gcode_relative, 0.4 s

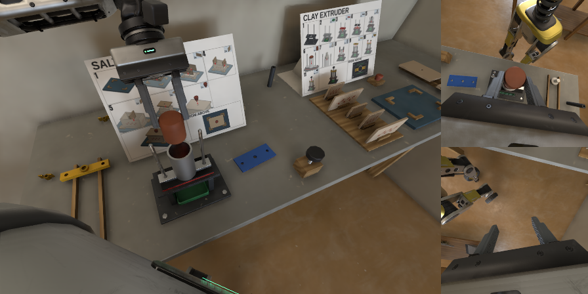R 300 -300 290, 0 0 -100, 92 -39 0, 70. L 318 199 272, -47 -43 -77, -68 73 0, 43. Base. Head 20 52. Camera 111 26 509, 58 21 -79, 34 -94 0

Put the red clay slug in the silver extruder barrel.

T2 G91 G1 X0.7 Y-1.2 Z-29.9 A0.0 B0.0 C0.0 S40.2
